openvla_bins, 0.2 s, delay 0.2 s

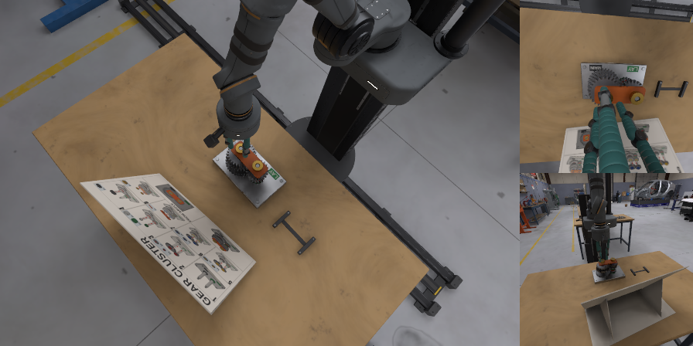R -54 -78 865, -3 33 94, 100 5 2, 41. Base. Camera 953, 3 -33 -94

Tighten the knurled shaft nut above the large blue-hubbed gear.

138 110 104 128 128 128 139 128 128 128
